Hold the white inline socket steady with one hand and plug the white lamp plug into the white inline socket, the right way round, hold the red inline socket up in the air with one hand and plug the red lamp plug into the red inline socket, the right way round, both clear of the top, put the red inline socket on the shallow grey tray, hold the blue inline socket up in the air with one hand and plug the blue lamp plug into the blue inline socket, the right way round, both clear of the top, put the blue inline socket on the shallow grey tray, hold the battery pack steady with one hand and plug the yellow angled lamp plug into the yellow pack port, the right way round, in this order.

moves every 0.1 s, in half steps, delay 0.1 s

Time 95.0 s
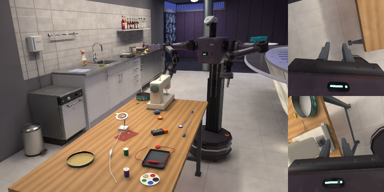C517 R567641854464589473556544570030e573563943 L682641755479589460423510563034e767557772

B502558470
B502557471
B502555472
B502553473
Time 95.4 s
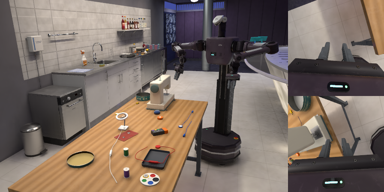C517 R583641848462589477563544564030e597563936 L688641739475589462429510570034e775557748

B502551474
B502549475
B502547476
B501545477
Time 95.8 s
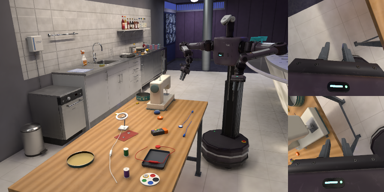C517 R596641841460589480568544559030e618563928 L693641724473589464435510575034e780557727

B501543478
B501540479
B501538480
B501535482
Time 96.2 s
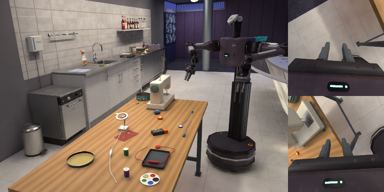C517 R607641835459589482571544555030e634563921 L696641712470589466440510579034e783557709

B501533484
B501530485
B500527486
B500524487
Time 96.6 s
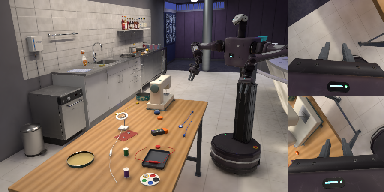C517 R615641830458589484574544551030e646563914 L698642703469589468444510582034e784557695

B500522489
B501519490
B501516492
B500513494
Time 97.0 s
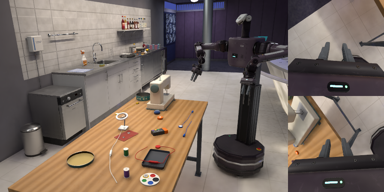C517 R620641827457589486575544549030e653563910 L698641697468589469446510584034e785557687

B500510495
B500507496
hold
B500502499
